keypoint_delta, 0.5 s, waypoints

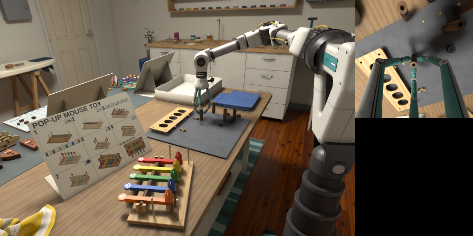R 114 549 1208, 0 100 0, 12 0 -99, 20, tips 0 -17 199, 14 8 200, -14 8 200. Base. Camera 612, -2 44 90, 100 4 0

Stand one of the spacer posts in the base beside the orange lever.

R501500500501500480496500520t500511496i485492494m515492494 B500501500
